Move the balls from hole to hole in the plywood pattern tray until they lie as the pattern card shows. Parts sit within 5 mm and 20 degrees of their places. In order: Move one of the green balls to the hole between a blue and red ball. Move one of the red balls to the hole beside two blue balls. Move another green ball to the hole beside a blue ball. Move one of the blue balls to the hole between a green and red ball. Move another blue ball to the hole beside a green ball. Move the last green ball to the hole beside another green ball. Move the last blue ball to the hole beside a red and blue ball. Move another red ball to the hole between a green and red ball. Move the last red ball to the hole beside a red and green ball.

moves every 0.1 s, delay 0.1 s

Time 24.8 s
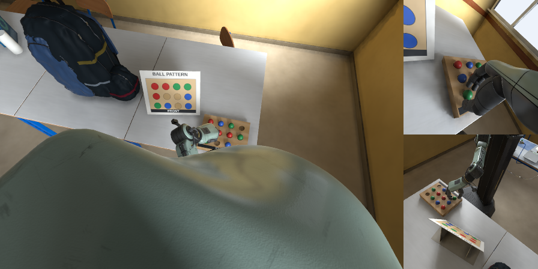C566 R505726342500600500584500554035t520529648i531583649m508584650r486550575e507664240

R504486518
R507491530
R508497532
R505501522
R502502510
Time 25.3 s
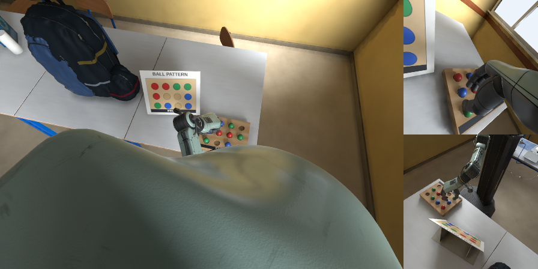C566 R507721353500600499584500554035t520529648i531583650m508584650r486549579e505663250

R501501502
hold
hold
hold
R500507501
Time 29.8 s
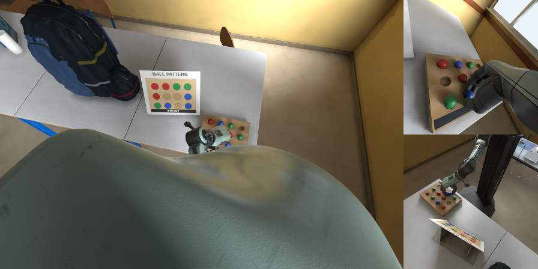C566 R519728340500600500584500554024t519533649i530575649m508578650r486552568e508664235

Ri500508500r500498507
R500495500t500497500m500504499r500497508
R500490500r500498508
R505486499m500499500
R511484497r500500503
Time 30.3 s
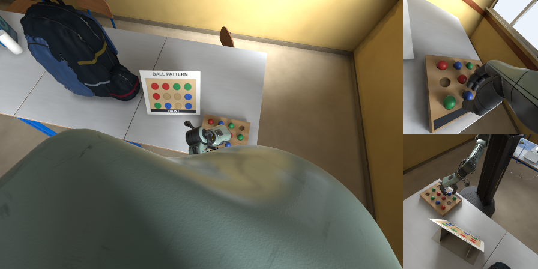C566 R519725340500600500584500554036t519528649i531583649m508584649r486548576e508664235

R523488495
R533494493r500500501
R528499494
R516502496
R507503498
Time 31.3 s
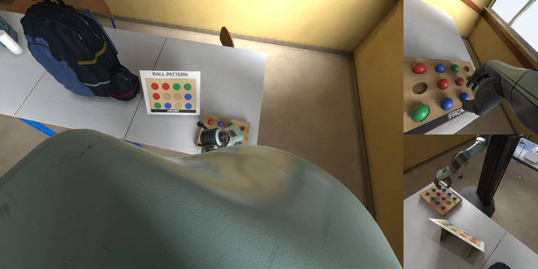C566 R532721336500600500584500554036t519528649i531583649m508584650r486548580e507663231

R500512500
R500514500
R500512500t500501500m500498500
R500508500t500505500i500497501m500495500
R500505500t500508500i500493501m500491500
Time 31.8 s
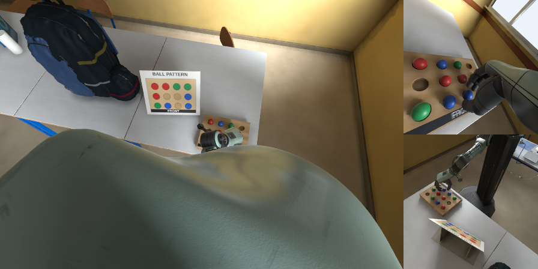C566 R532727336500600499584500554034t519529649i531583650m508582650r486548580e507663231

Rt500510500i500490500m500494500
Rt500504500i500494500m500494500
Rt500498500i500494499m500499499
Rt500503499i500499499m500496498
Rt501509498i500497499m499494498r500500497
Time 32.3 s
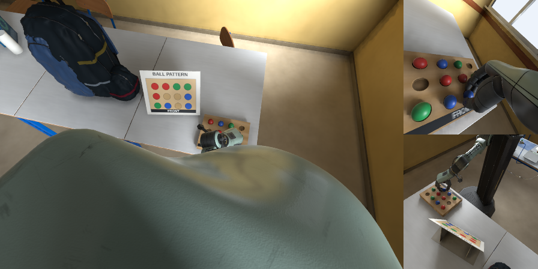C566 R532728337500600500584500554022t519534649i531574650m508577650r486548580e507663231

Rt501514497i499496499m499493498r500500496
Ri499496499
R500500500i499495499m500492498r500500497
R501496500m500492497r500500497
R501491500r500500497
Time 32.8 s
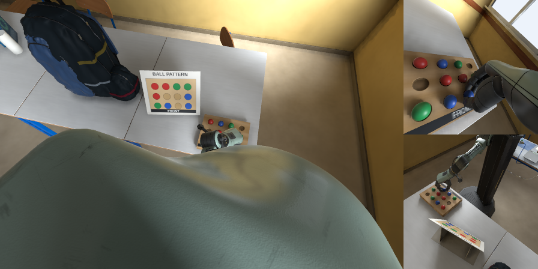C566 R532727337500600500584500554019t520536649i530573650m508576651r486548574e507663231

R500487500r500501497
R499486499t500513496r500501497
R500490500
Rr500501497
hold
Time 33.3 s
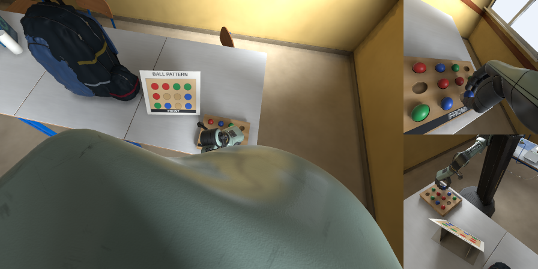C566 R532722337500600500584500554019t520536648i530573650m508576650r486549571e507663231

hold
R505494499r500501498
R512489497
R523493494
R532500493
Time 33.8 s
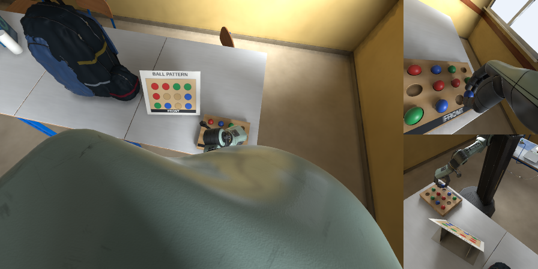C566 R536719336500600500584500554019t520536648i530573650m508576650r486551567e507663230

R527507495
R516511497
R506513499
R501513499
R500511499
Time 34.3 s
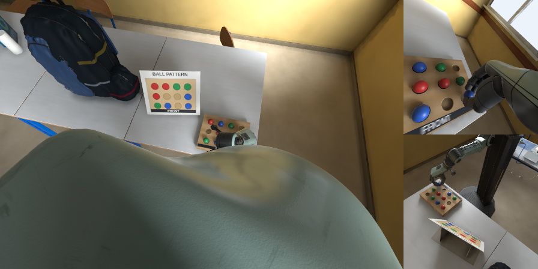C566 R546725334500600499584500554019t520536648i530573650m508576650r486551567e505663230

R500508500t500509498i500497499m500494498
R500506500t500503499i500499499m500498499
R500504500t500499500i500501500m500501500
hold
Ri500501500m500501500
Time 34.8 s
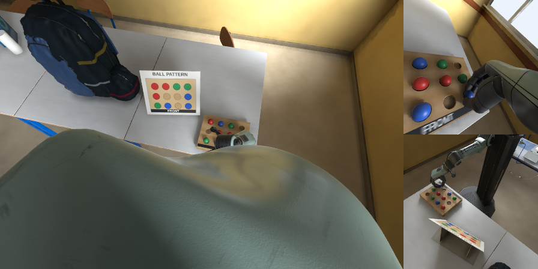C566 R546728334500600500584500554022t520534649i531573650m508577650r486551567e505663230

R500500500t500499500i500501500m500501500
Rt500497500i500504500m500503500
Rt500493500i500510500m500508499r500499504
Ri500509500m500506499r500498507
R500498500t500497500r500497508
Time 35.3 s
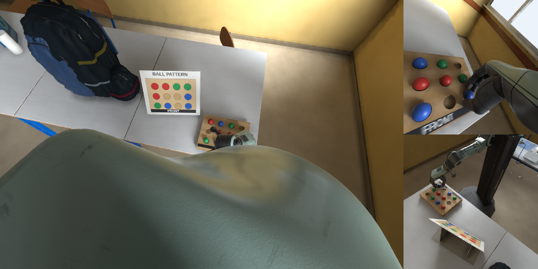C566 R546728334500600500584500554035t520528649i531582650m508584650r486550571e505663230

R500493500r500499507
R500488502t500501500r500500506
R501485507r500500504
R504485515
R507490527
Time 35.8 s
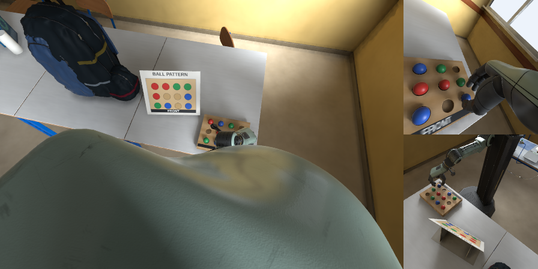C566 R547721337500600500584500554036t520528649i531584650m508584650r486548579e505663233

R507496531
R505501523
R502503512
hold
hold
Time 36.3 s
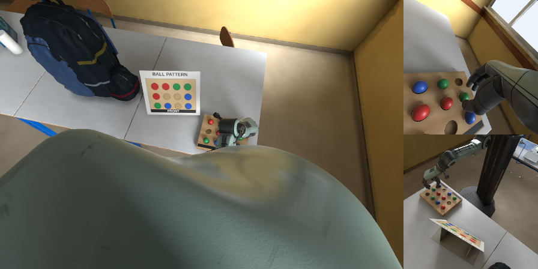C566 R549721347500600499584500554036t520528649i531584650m508584650r486548579e507664243

R500500500
hold
R500503501
R500509500
R500513500
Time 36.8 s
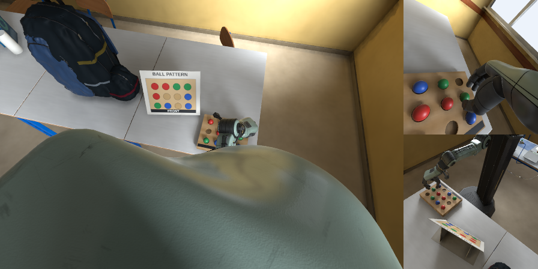C566 R549723347500600500584500554036t520528649i531584650m508584650r486548579e508664243

R501513500
R501510500t500503500i500498500m500498500
R500507500t500506500i500495500m500494500
R500504499t500509500i500491500m500491500
Rt500510500i500490500m500490500
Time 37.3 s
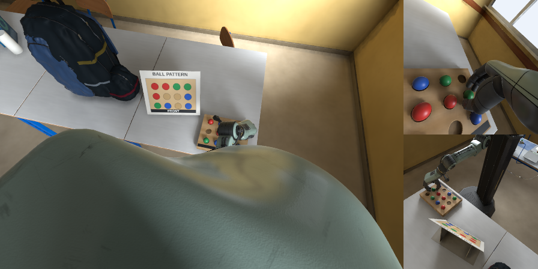C566 R549728347500600500584500554027t520532649i531579650m508579650r486548579e508664244

Rt500504499i500499500m500499500
Rt500508497i499500499m500498498r500501497
R500502500t501512496i499498498m500496497r500500496
hold
Rm500494498r500500497
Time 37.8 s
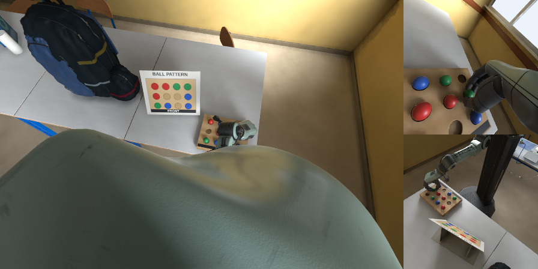C566 R549728347500600500584500554020t520537648i530576649m508578649r486549576e508664243

R500500500t500509498r500500497
R500498500r500500497
R500493500r500501497
R500489500m499493498r500501497
R500486500
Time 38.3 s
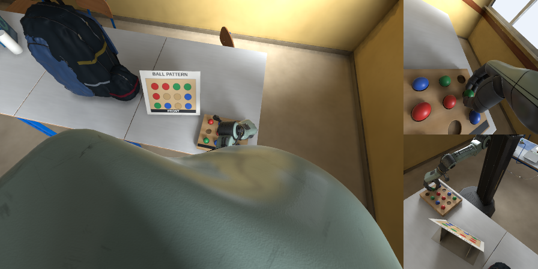C566 R549726347500600500584500554020t520537648i530576649m508578649r486549572e508664243

R500487500r500501497
R500492501
hold
Rt500510498r500502498
hold
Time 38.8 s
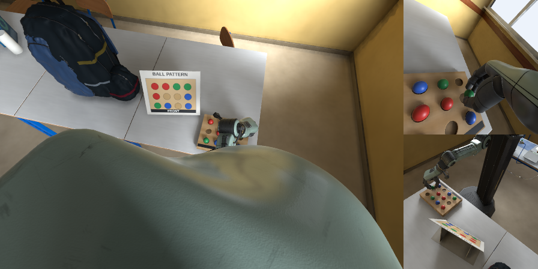C566 R549722347500600500584500554020t520537648i530575649m507577650r486551568e508664243

R500498502
R501493506
R503491515t499510497i500496499m500492497
R505495527
R506502531
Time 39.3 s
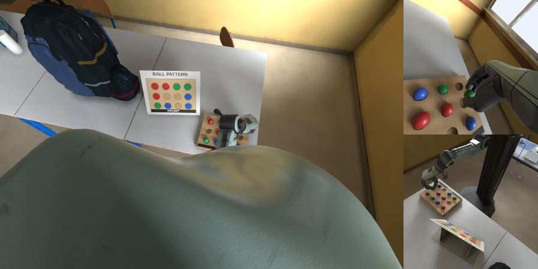C566 R550719354500600500584500554019t520537648i531575649m507577650r486552567e509663250

R505508523
R502512512
R501513504
R500511500
R500510499
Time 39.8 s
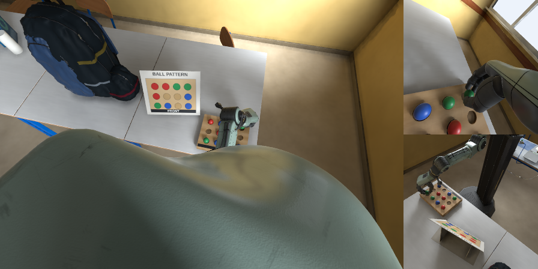C566 R552725361500600499584500554019t520537648i531574649m507577650r486552567e511663257

R500508500t500506498i500498500m500495498
R500506500t500501500i500499500m500499500
R500503500t500499500i500501500m500501500
hold
Ri500502500m500501500
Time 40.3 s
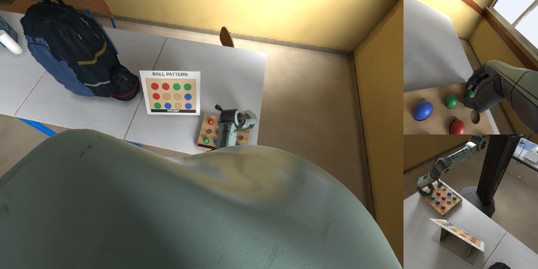C566 R552728361500600500584500554022t520535648i531575649m507579650r486552567e510663257

Rt500499500i500502500m500501500
Rt500496500i500504500m500504500
Rt500492500i500506501m500506500r500498505
Rt500494500m500504500r500496508
R500496500i500504501r500497509
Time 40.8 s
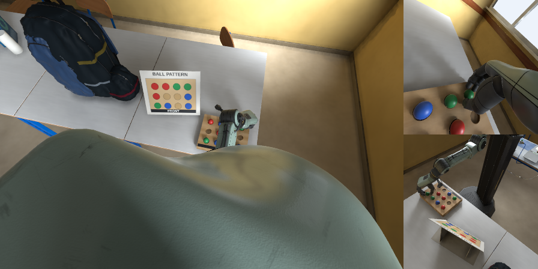C566 R552728361500600500584500554034t520529648i531581649m507584650r486550571e510663257

R500491500m501500500r500499507
R495486501r500500505
R488483502i500501500
R474485506
R459490510r500500501
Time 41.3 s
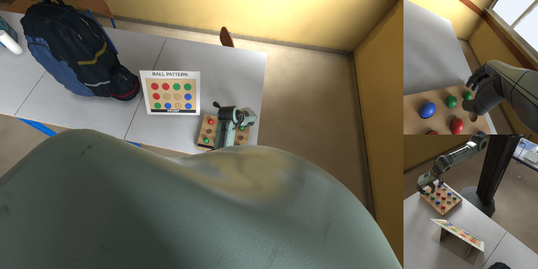C566 R545721362500600500584500554036t519528648i531583650m508584650r486549579e509663257

R452497512
R454502511
R466504508
R480505504
R492504501
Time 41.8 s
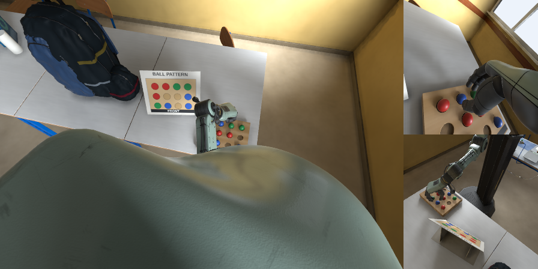C566 R525721366501600500585499553036t519528648i531584650m508584650r486549580e506662261

R498501501
hold
R500500500
hold
R500505500
R500512500
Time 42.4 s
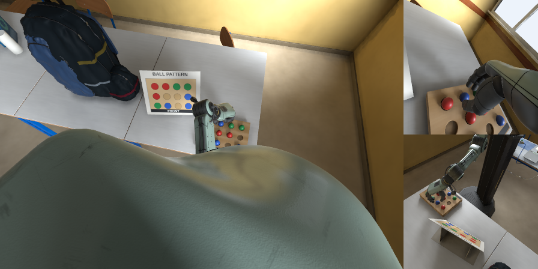C566 R525722367500600500584500554036t519528648i531584650m508584650r486549580e506662261

R500514500
R500512500i500499500m500499500
R500508500t500504500i500496500m500495500
R501505499t500507500i500492500m500492500
R501502500t500510500i500490500m500490500
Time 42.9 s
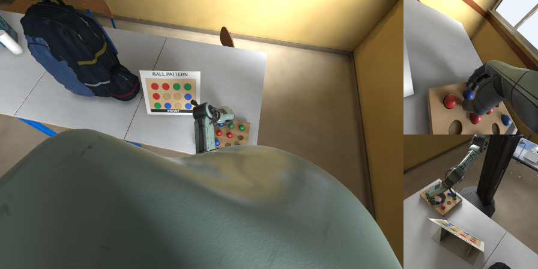C566 R525728367500600500584500554032t519530648i531581650m508581650r486549580e506662261

Rt500510500i500495500m500495500
R500502500t500505500i500495500m500499500
Rt500503499i499499500m500497499
Rt501507498i499497499m499494498r500500497
Rt502512496i499495498m499492497r500500496
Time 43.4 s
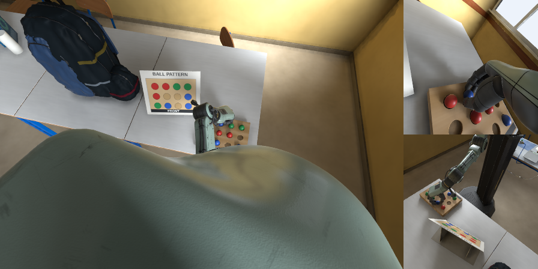C566 R525728367500600500584500554022t519534649i531574650m509577650r486549580e506662262

hold
R500501500t501514496i499494498m500492497r500500497
R500497500t501513497r500500497
R500492500r500500497
R500487500t500509498i500497499m500494498r500501497
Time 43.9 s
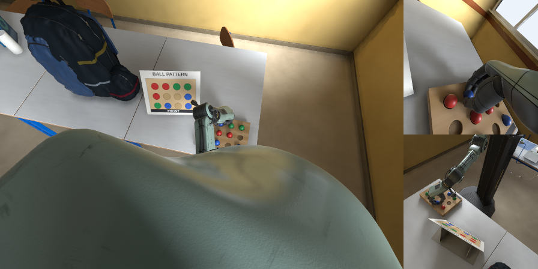C566 R525727367500600500584500554019t520535648i530573649m508575650r486549575e506662261

R500485499r500501497
R500489499r500501497
R500496500r500501497
hold
Rr500501498
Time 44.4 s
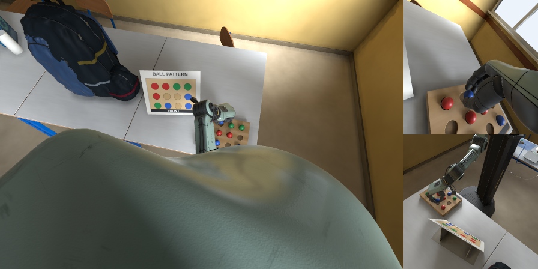C566 R525722367500600500584500554020t520535649i531573649m508575650r486550569e506662261

hold
R503495497
R507490494
R515489488
R524492481
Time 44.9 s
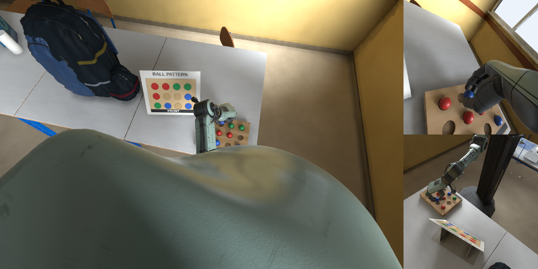C566 R527719365500600500584500554020t520535649i531573649m508575650r486551568e507662258

R532496474
R537499470t500511497i499496499m500493497r500501499
R535503471t500513497m499492497
R529506476i499495499
R520510484
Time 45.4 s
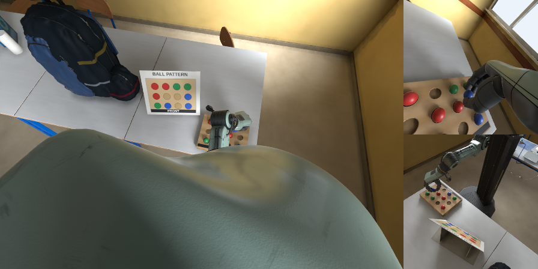C566 R544718351500600500584501554019t520535648i531573650m508575650r486552567e508664245

R511512492
R504514496
R501513499t500509498i499497499m500493498
R500511500
R500508500t500508498i500498499m500494498
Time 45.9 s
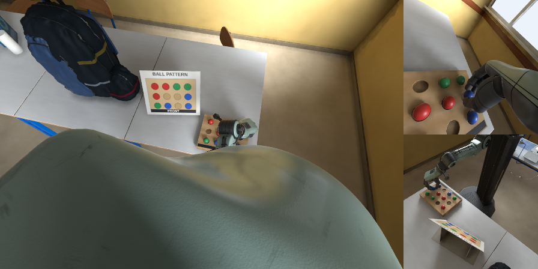C566 R549725347500600499584500554019t519535649i531572650m508575650r486552567e508664243

R500506500t500503499i500499500m500498499
R500504500t500501500i501500500m500501500
R500502500t500499500i500501500
Ri500501500m500501500
Rt500499500i499501500
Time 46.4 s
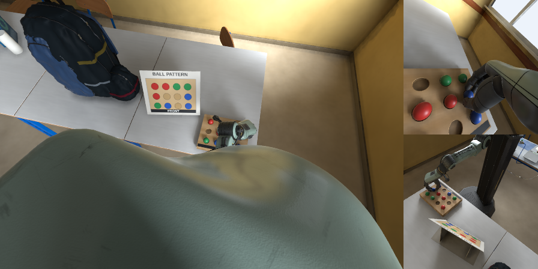C566 R549728347500600500584500554022t519533649i531573650m508577651r486552567e508664243

Rt500498500i500503500m500502499
Rt500494500i500508500m500507499r500499502
Ri500510500m500508499r500497507
R500497500t500497500i500507500m500505500r500497508
R500492500r500498508
R497487501r500499506
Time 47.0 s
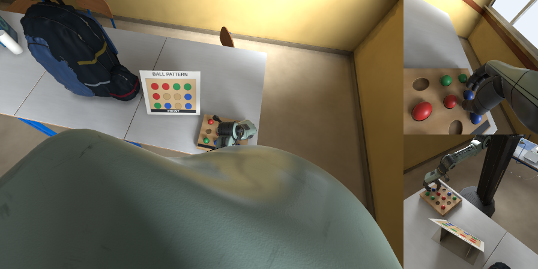C566 R549727347500600500584500554037t519528649i531583650m508584650r486549574e508664243

R492484502r500500504
R482486504
R470492507r500500501
R470498507500500500500r500500501
R480502504
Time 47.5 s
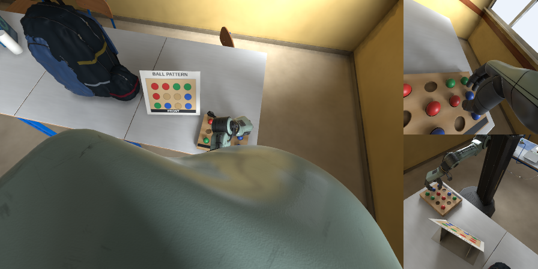C566 R539720349501600500584499554036t519528649i531584650m508584650r486548579e507664244

R491503502
R497502500
hold
hold
R500501500
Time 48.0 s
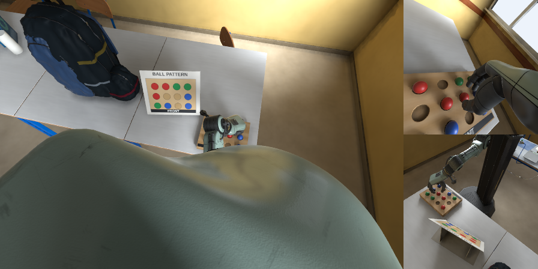C566 R535721350501600500584500554036t519528649i531584650m508584650r486548580e507664244

R500507500
R501513500
R501514500
R500511500t500503500i500499500m501498500
R500507500t500506500i500495500m501495500
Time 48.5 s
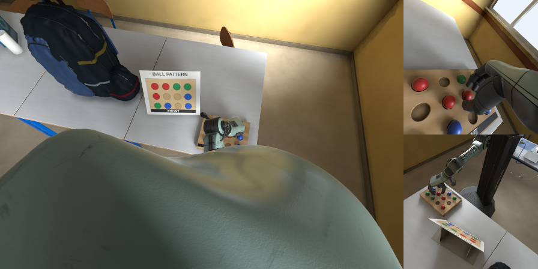C566 R535727350500600500584500554036t519529649i531583650m508584650r486548580e507664244

R500505500t500509500i500492500m500492500
Rt500505500i500490500m500490500
R500502500t501506500i500495500m500495500
Rt501503500i500495500m500499500
Rt501507498i499499499m500498498r500500499
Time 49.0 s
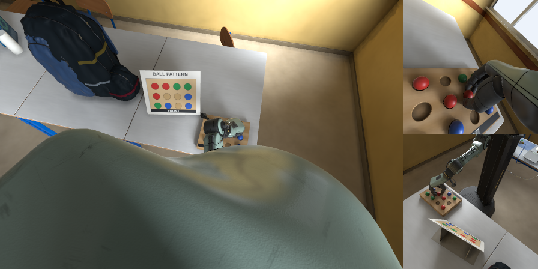C566 R535728350500600500584500554023t519533650i531574650m508576650r486548580e507664245

Rt502512497i499497499m500495498r500500497
Rt502515495i499497498m500494497r500500496
Ri499496499
R501500500t501513497i499495499m499493498r500500497
R500495500r500500497
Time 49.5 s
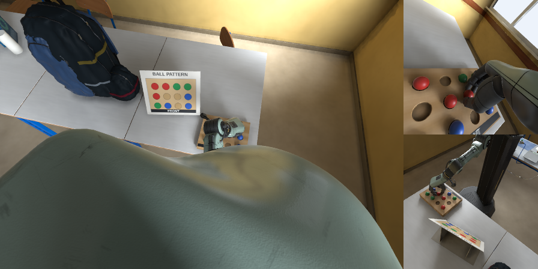C566 R535728350500600500584500554020t520536648i530574650m508576650r486549575e507664245

R500490500i499494498r500500497
R500487500t500508498i500496499m500494498r500501497
R500486499r500501497
R500491499r500501497
R500497500t500509498r500501497
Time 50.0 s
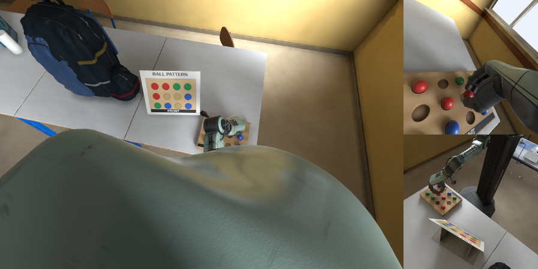C566 R535722350500600500584500554020t519535649i531573650m508576650r486550571e507664244

hold
hold
R497494504i499497499r500502498
R494489509
R489490519
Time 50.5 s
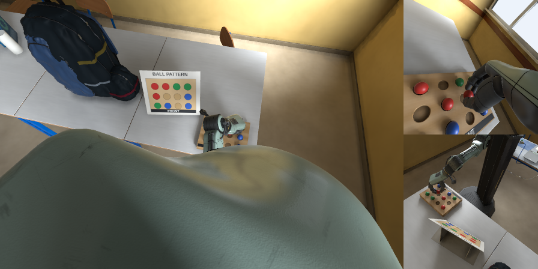C566 R534719352500600500584500553020t519535649i531573650m508576650r486552567e507664246

R483494527
R481500530
R482506529t500510498
R488510520t500512497i499496498m500493497
R494511510t500513497m500492497
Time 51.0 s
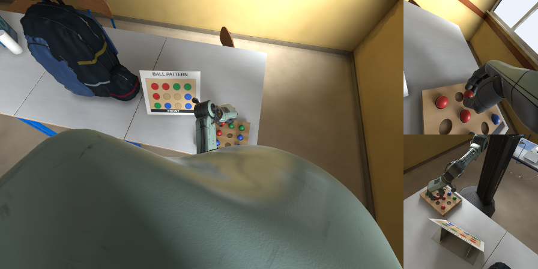C566 R526721366501600499585500553020t519535649i530573650m508576650r486552567e506662260

R498512503i499495499
R499513500
R500511500
R500508500t500509498i500497499m499494498
R500505500t500503499i500499499m500498499
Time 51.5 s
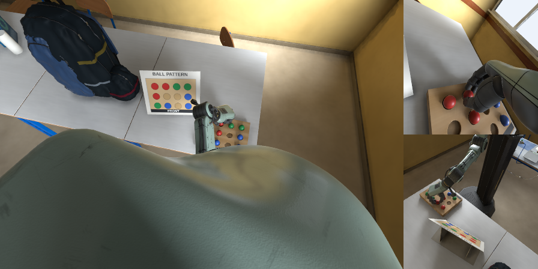C566 R525727367500600500584500553019t519535649i530573650m508576650r486552567e506662261

R500504500t500499500i500501500m500501500
hold
Ri500502500m500501500
Rt500499500m500501500
Rt500497500i500504500m500503500
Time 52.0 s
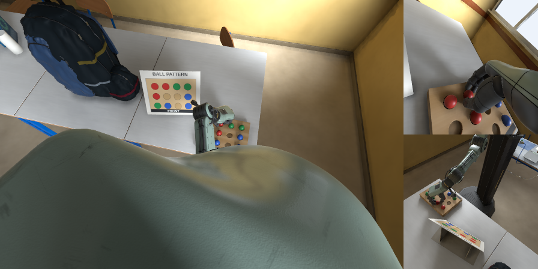C566 R525728367500600500584500554023t519534649i531575650m508577650r486552567e506662262

Rt501493500i500507500m500507500r500498504
Rt501492499i500507500r500497507
R500496500i500505500r500497509
R500491499m500501500r500498508
R499486495t500501500
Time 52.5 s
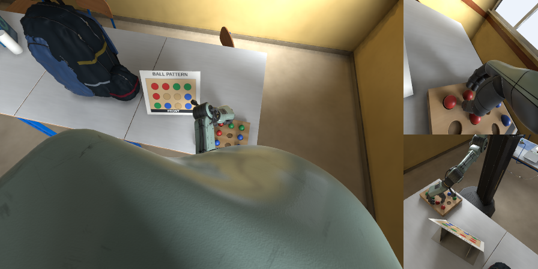C566 R525726367500600500584500554038t520526648i531583650m508584650r486549576e506662261

R498484490t500503500r500500503
R495487479r500500502
R492493468
R494500471
R497503482
